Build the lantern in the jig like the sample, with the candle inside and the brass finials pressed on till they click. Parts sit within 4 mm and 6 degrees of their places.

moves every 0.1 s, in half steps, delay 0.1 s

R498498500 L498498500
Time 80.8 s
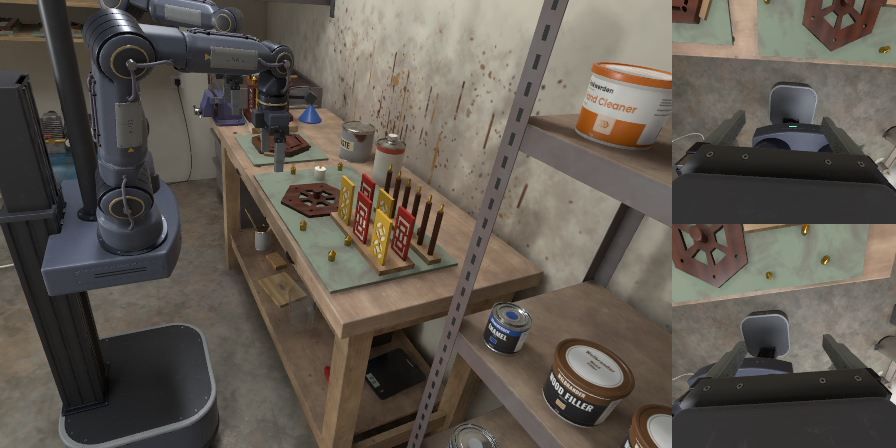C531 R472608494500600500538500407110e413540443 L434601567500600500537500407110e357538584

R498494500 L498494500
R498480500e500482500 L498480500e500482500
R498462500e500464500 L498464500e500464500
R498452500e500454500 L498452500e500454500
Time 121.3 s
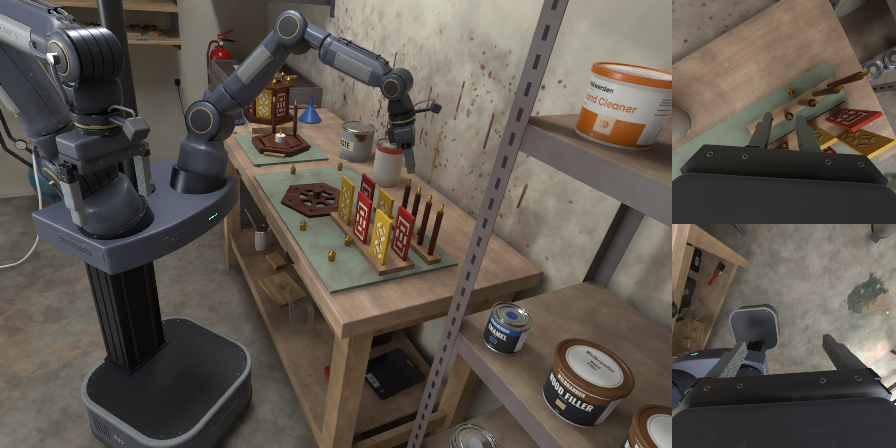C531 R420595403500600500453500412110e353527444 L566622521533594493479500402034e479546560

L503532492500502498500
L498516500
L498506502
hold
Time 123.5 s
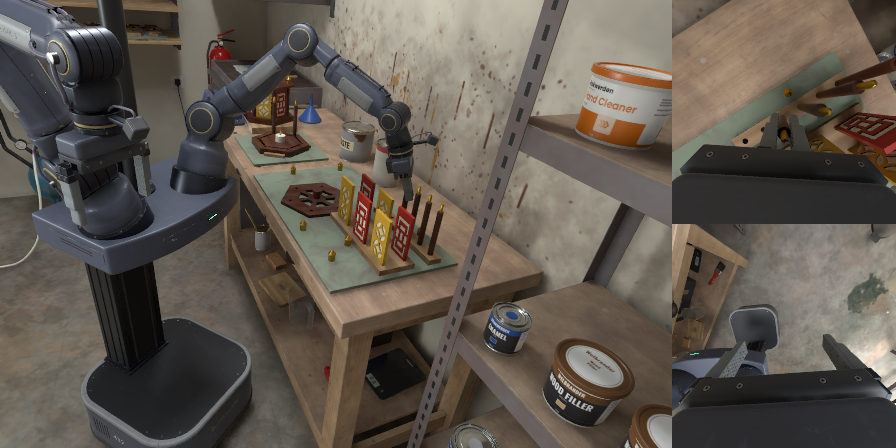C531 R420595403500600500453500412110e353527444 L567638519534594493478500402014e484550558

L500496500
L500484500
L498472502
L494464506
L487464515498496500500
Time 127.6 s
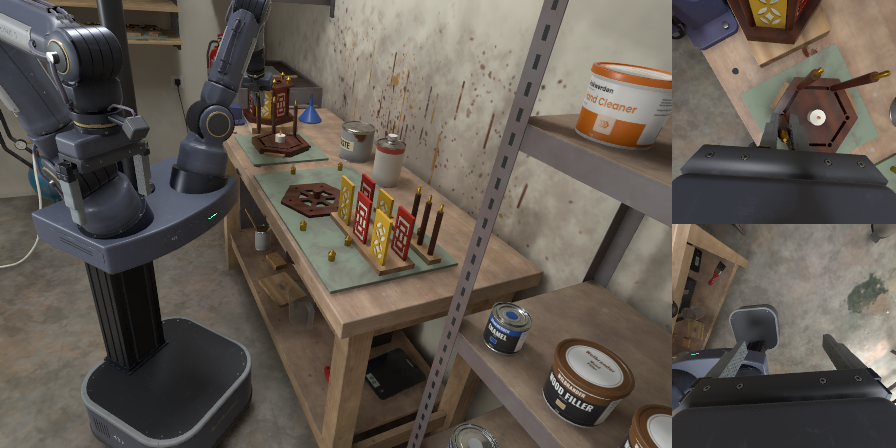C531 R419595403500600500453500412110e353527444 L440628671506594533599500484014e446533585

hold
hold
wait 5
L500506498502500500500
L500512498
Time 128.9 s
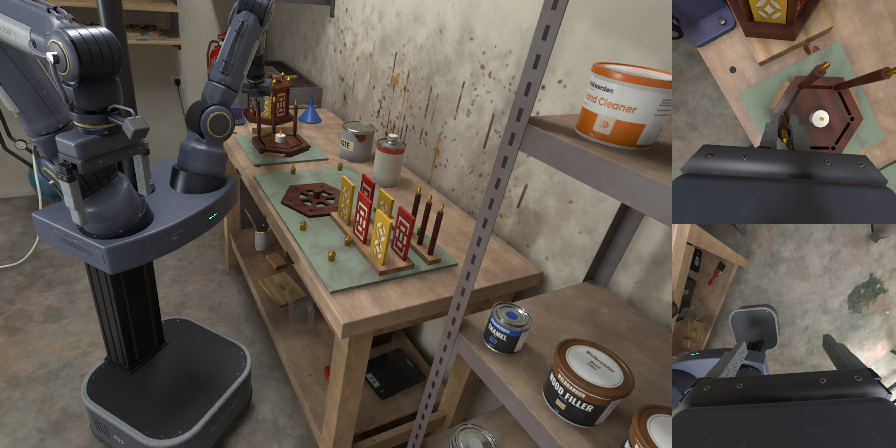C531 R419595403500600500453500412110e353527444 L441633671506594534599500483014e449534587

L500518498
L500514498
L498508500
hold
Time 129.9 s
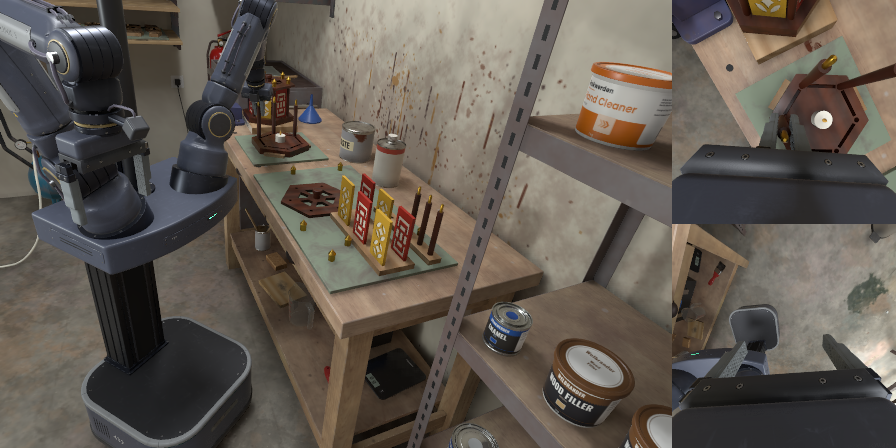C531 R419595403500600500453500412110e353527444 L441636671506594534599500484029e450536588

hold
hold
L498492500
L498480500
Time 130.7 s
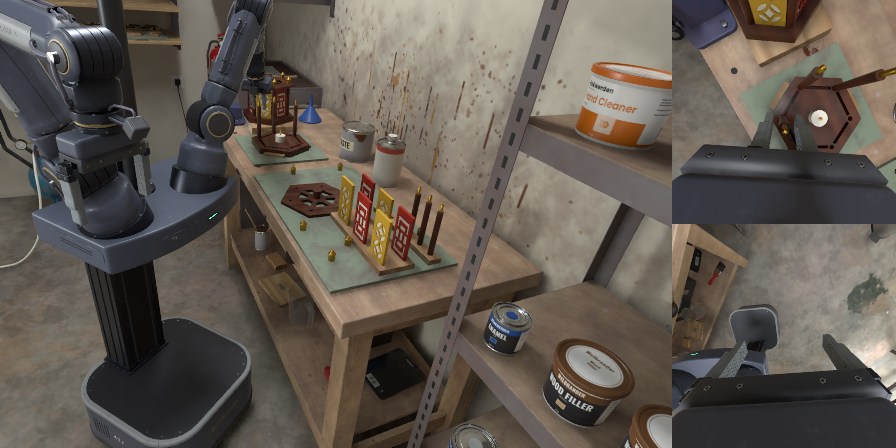C531 R419595403500600500453500412110e353527444 L441625671506594534599500483029e443530582

L533420456500512500504
L550444433498520500500
L564468418500524500500
L572482411500528500500
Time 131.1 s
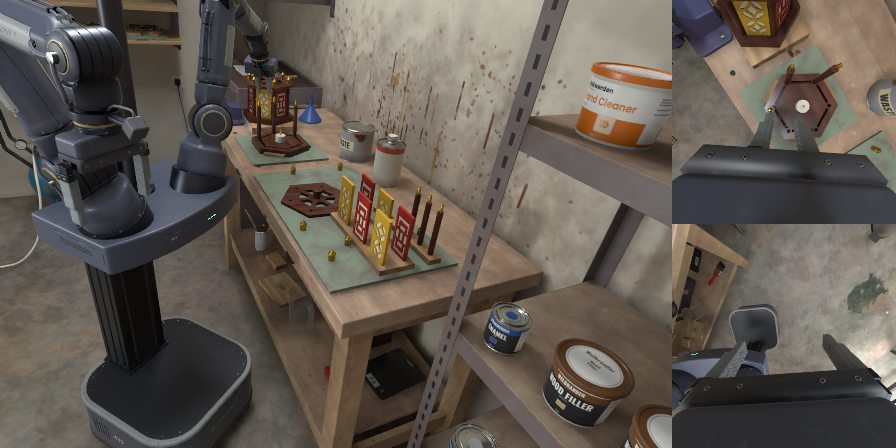C531 R419595403500600500453500412110e353527444 L449610660510594533596499473032e419524571

L572494409500528502500
L572500409500528502500
L572502409500526500500
L574500409498526498500
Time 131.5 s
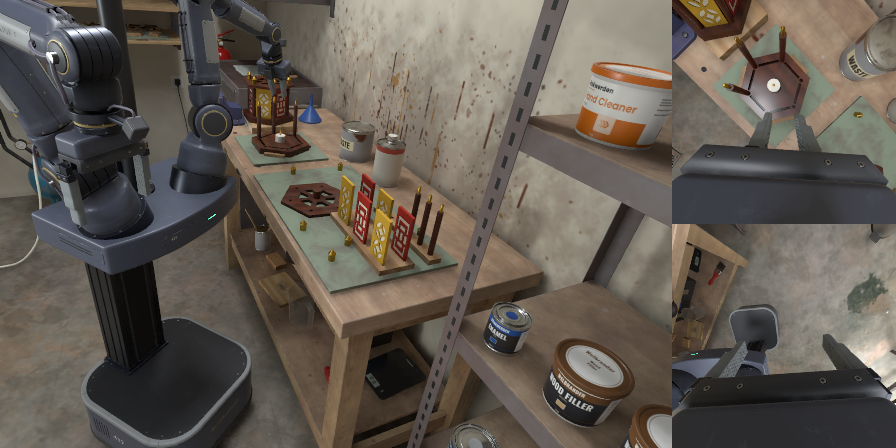C531 R419595403500600500453500412110e353527444 L465609641515594532589501454033e409524566

L574500407498528500500
L574500409498528500500
L572502409498528500500
L572502407498528500500
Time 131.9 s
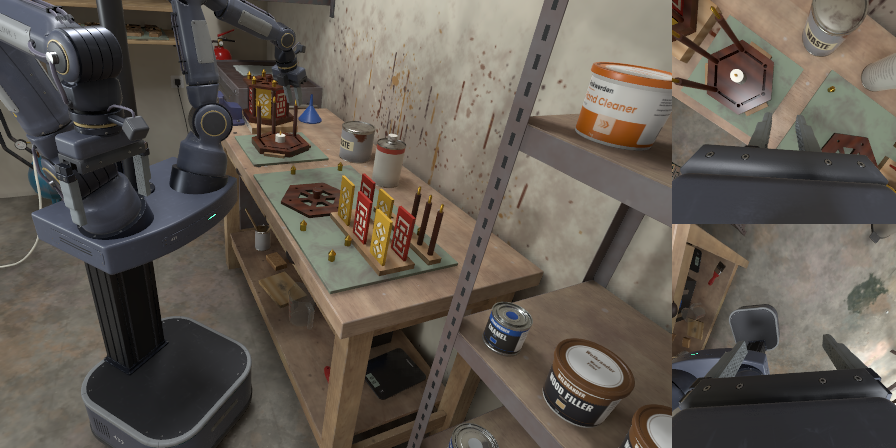C531 R419595403500600500453500412110e353527444 L481609622521594528578500438033e407525567

L574502407500528500500
L574500409500528500500
L574500407498528500500
L572500409498528498500
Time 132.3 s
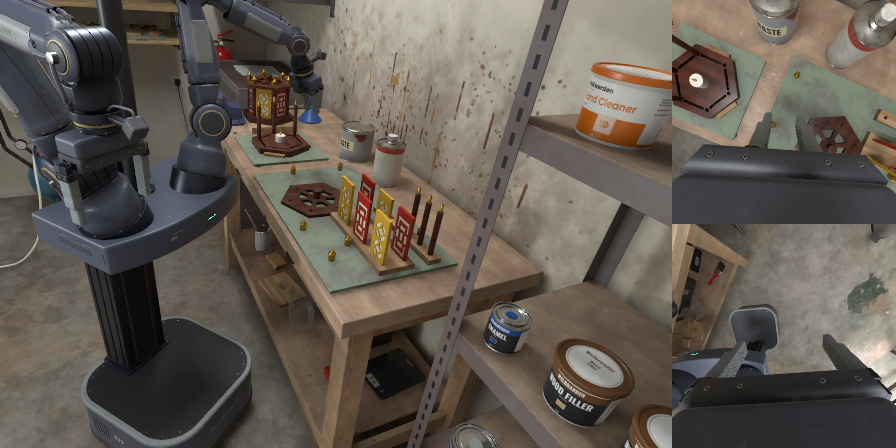C531 R419595403500600500453500412110e353527444 L497609602526594523564501423033e412525571

L572502407498528498500
L572502407500528500500
L572500407500528500500
L572500407498528500500
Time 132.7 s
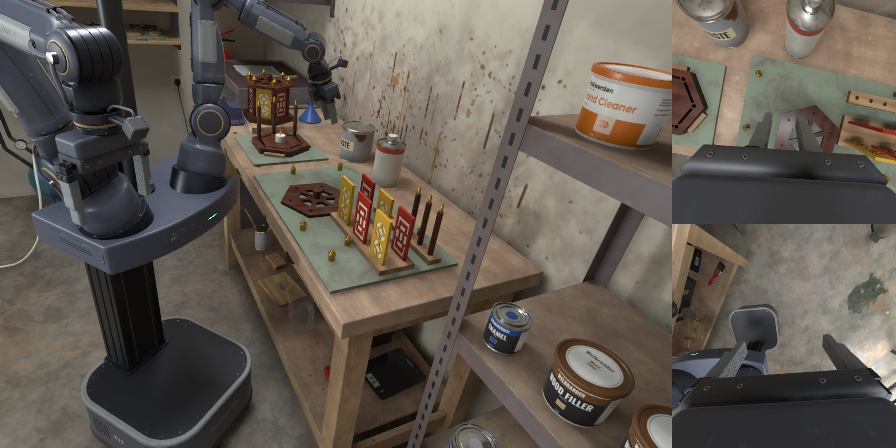C531 R419595403500600500453500412110e353527444 L513610583530594517547501412033e424525576

L572500407498528500500
L572502407500528500500
L570502408500528498500
L572500407498528498500
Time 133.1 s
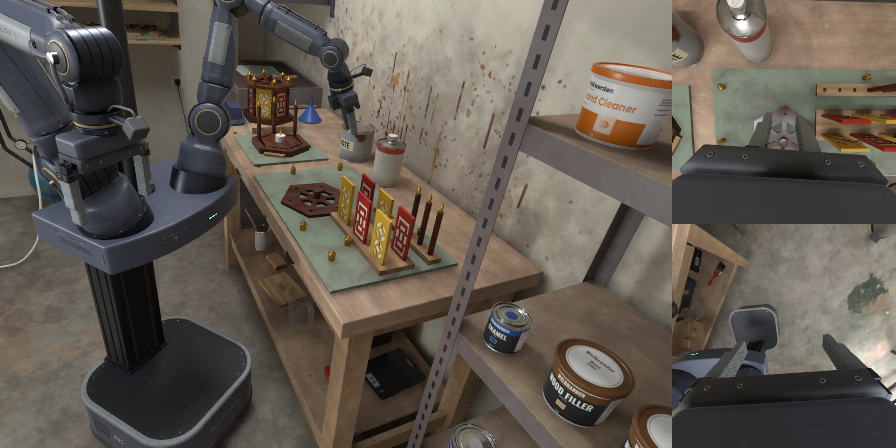C531 R420595403500600500453500412110e353527444 L528610563532594510528501404033e441528578

L572500407498528498500
L570500406500528500500
L568500408500528500500
L570500408500528498500e586540478
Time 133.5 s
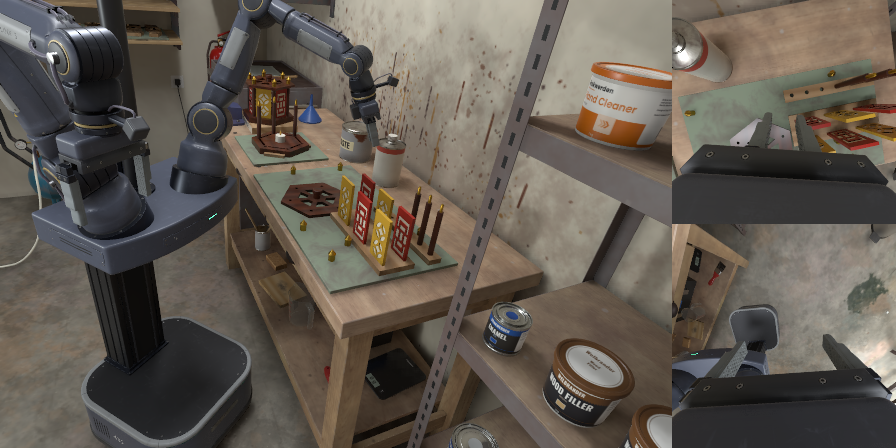C531 R420595403500600500453500412110e353527444 L544610543534594503508500400033e459534575

L570502408500528498500
L570504406498528500500
L568512406498528500500
L568524410500526498500
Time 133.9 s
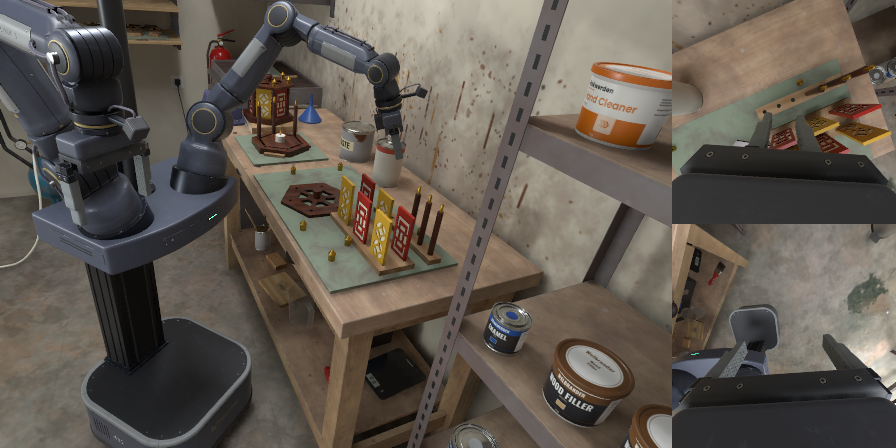C531 R420595403500600500453500412110e353527444 L560611524533594496488500401033e477545567

L557542426500522498500
L544560441500518498500
L526560464500512498500
L511544485
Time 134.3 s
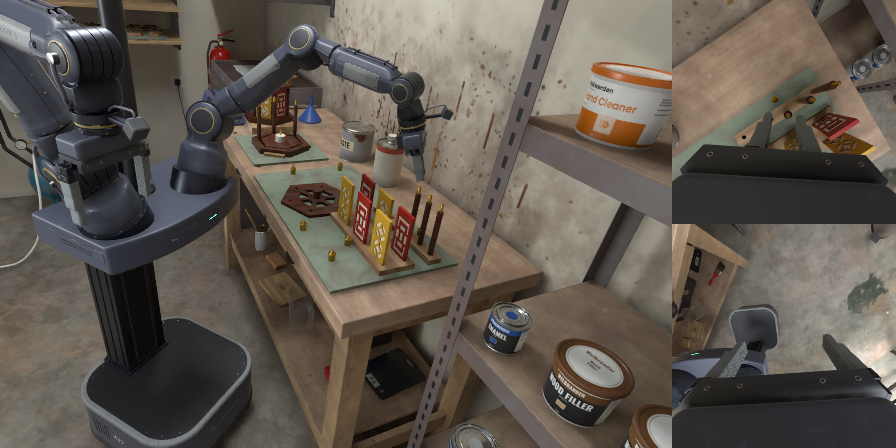C531 R420595403500600500453500412110e353527444 L571622509532594491473500404033e489555558

L500524498
L498512502
hold
hold
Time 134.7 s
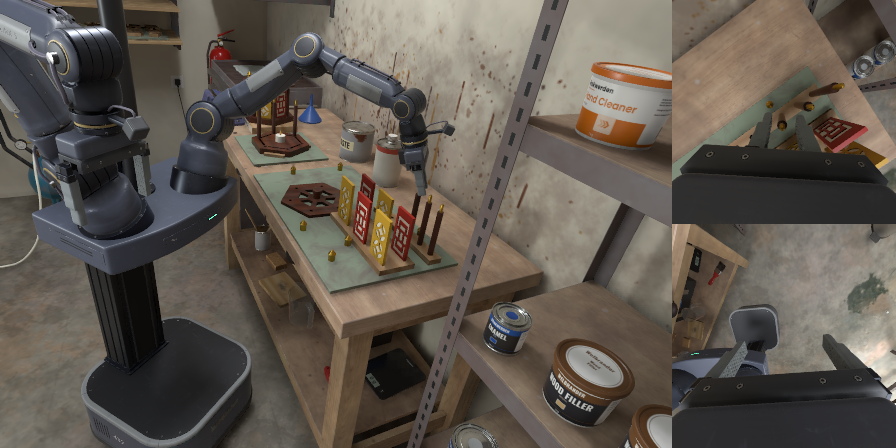C531 R419595403500600500453500412110e353527444 L572627508533594491472500404033e489557558

hold
L498498502
hold
L496498504
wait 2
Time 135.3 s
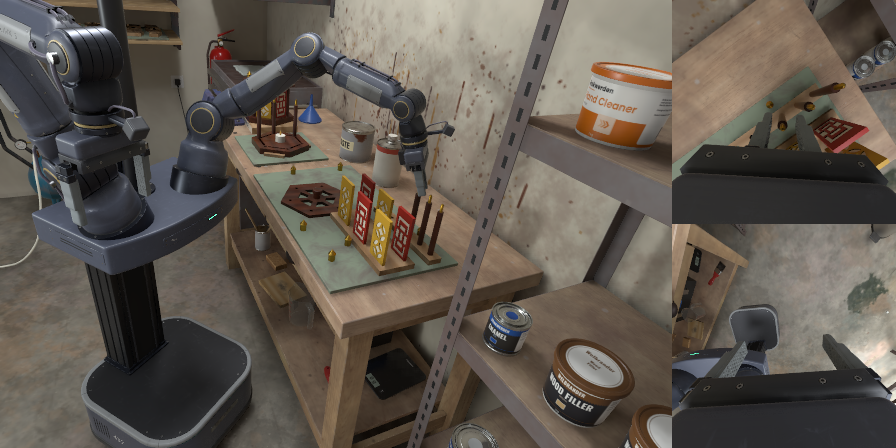C531 R420595403500600500453500412110e353527444 L572627508533594491472500404033e489556558

hold
L500508502
L500520502
L500538502
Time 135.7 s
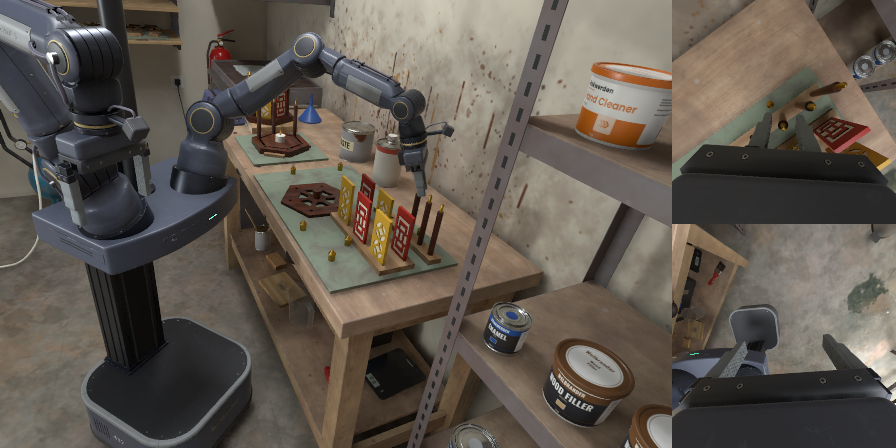C531 R420595403500600500453500412110e353527444 L572629508533594491472500404033e490557558

L498546502
L498542502
L498528502
L498514502
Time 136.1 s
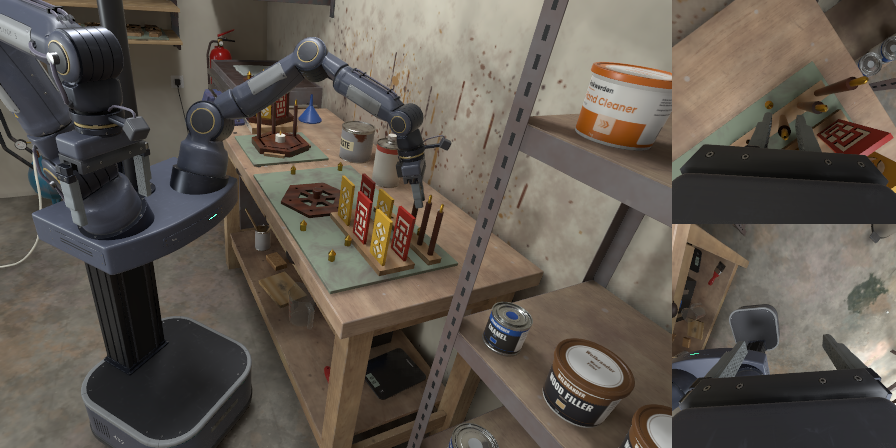C531 R420595403500600500453500412110e353527444 L572637508533594491472500404033e491559558

hold
L498498500
L498498500498500500466
hold
L498498502500500500500
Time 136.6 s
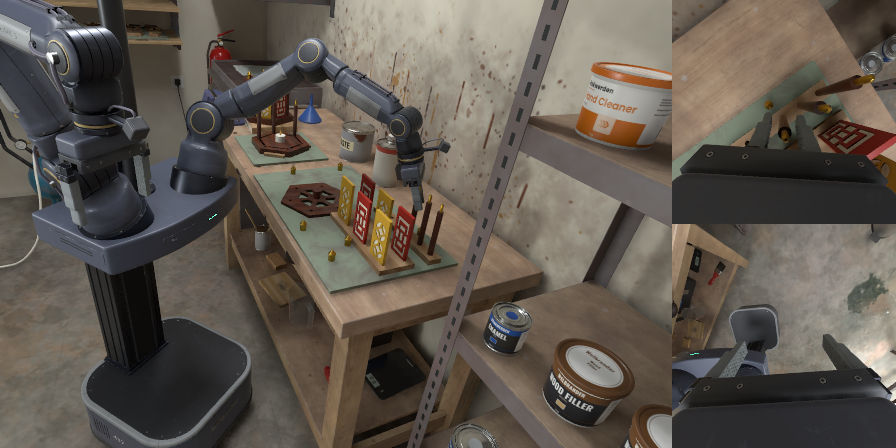C531 R420595403500600500453500412110e353527444 L572638508533594490472500404033e492560558

hold
hold
hold
L498496500
L498486500e502502506
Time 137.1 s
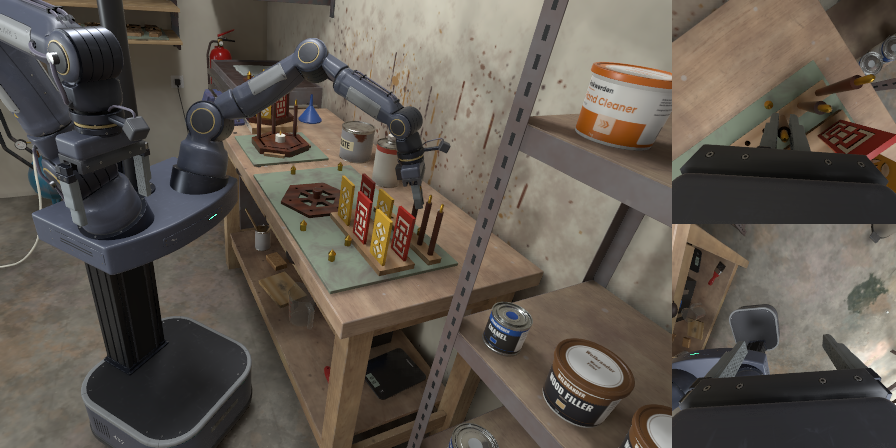C531 R420595403500600500453500412110e353527444 L572638508533594490472500404014e492560558

L496474502
L496466506
L491464513500498500500
L479468539500490500500
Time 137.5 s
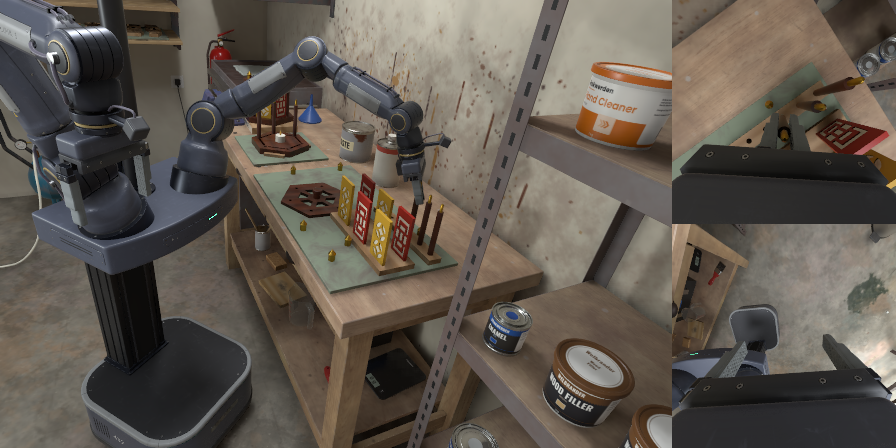C531 R420595403500600500453500412110e353527444 L572633509533594490472500404014e490557560

L466478566500484500500
L454486587500480500500
L448492597500476500500
L443494604500474500500
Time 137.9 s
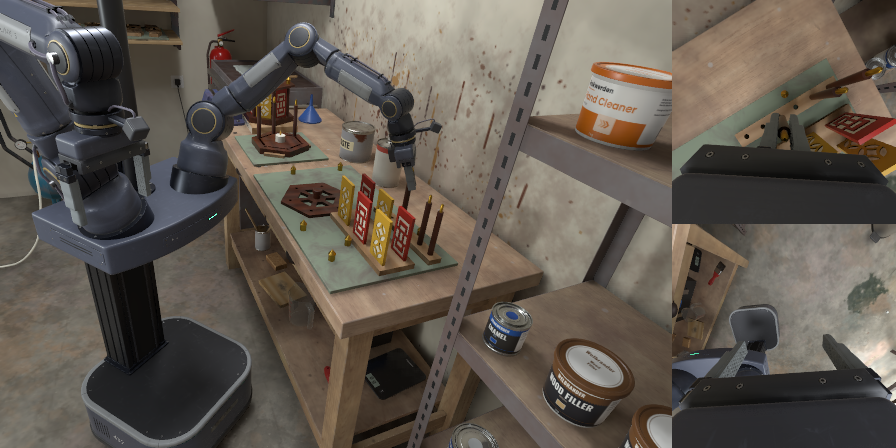C531 R420595403500600500453500412110e353527444 L564629523534594494484500401014e480547569

L443494602500476502500
L443494604500476502500
L443496604500474500500
L445496603500474500500
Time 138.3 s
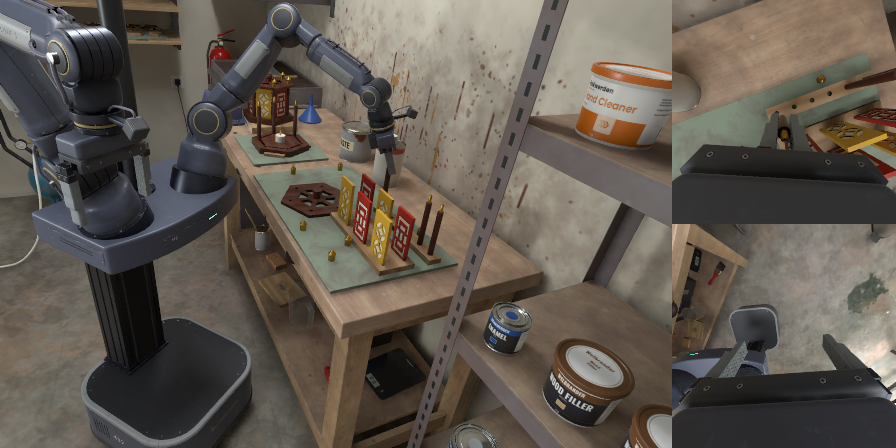C531 R420595403500600500453500412110e353527444 L552628545535594500502500400014e466539576

L443494604500474502500
L445494605502476502500
L443494602502476500500
L443494604500474500500
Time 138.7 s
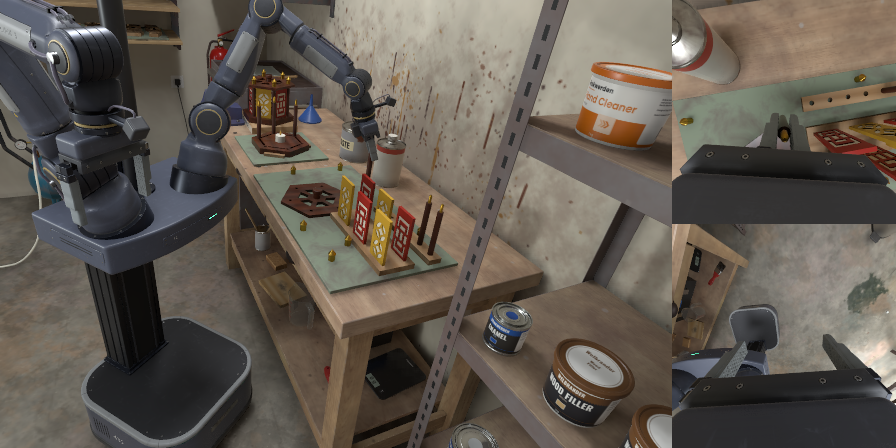C531 R420595403500600500453500412110e353527444 L541627567534594507520500402014e453533580

L443494602500474500500
L445494601500476500500
L443494602500476500500
L443494604500474500500
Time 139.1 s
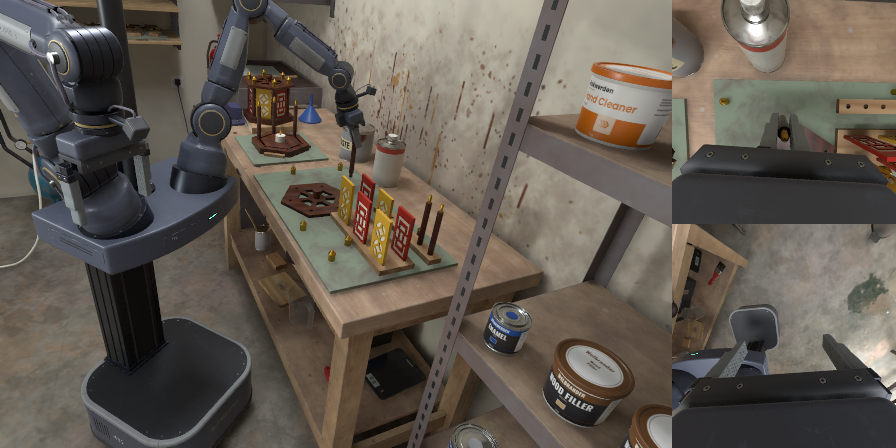C531 R420595403500600500453500412110e353527444 L529626588532594513538499407014e442529580

L441494604500474500500
L443494600502476500500
L443496602502476500500
L443496604500474500500
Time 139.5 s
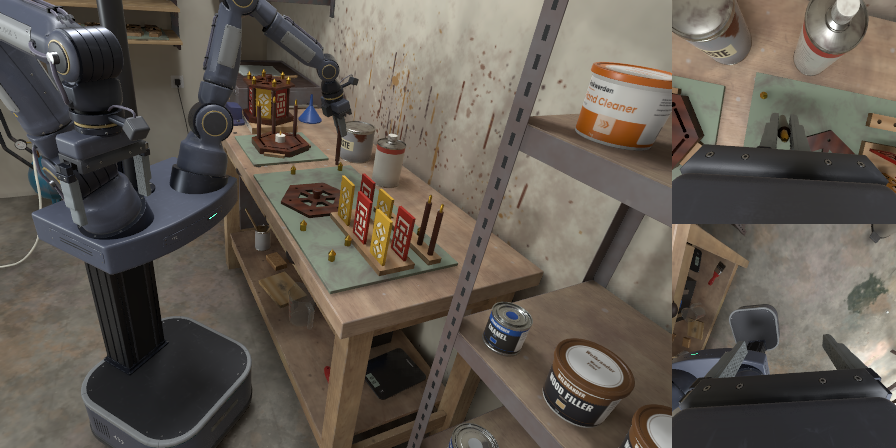C531 R420595403500600500453500412110e353527444 L517625610529594519554500416014e437527578

L443494604500474500500
L443494602500474502500
L441494602500474502500
L443494602502476500500
